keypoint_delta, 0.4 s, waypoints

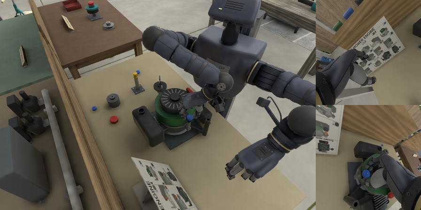R 113 681 505, 1 100 1, -100 1 9, 33, tips 14 23 124, 24 71 125, 6 71 126, -10 40 65, -21 39 59. L 225 566 223, 0 100 0, 91 0 42, 58, tips 15 -10 125, 24 -83 126, 6 -83 125, -10 -40 66, -22 -39 60. Base. Camera 1639, -3 76 65, 100 4 0

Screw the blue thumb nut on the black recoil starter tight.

R500499500483501537518501462t500500500i500500500m500500500r500500501l500500500 L501500500t500500500i500500500m500499500r500500500l500500500 B500500500
